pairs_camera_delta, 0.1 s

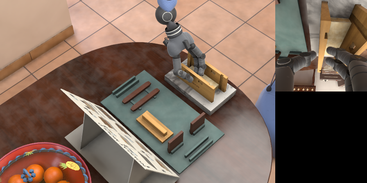R 214 -67 1759, 43 81 41, 72 -58 38, 24, tips 0 -24 176, 15 23 178, -15 22 178. Camera 1469, -5 -61 -79

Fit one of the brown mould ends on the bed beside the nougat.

position x=-1 y=-12 z=-17 grip=-6 thumb thumb_x=+0 thumb_y=+4 thumb_z=-1 index index_x=+0 index_y=-3 index_z=-1 middle middle_x=+0 middle_y=-4 middle_z=-1
